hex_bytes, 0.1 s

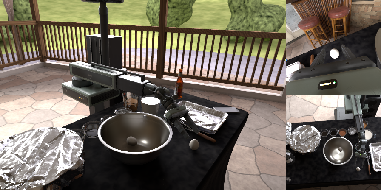R 245 507 755, 52 50 -69, -80 1 -60, 63. Camera 587, 1 39 92, 100 -3 0

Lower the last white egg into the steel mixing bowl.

8148027F48008008006D3
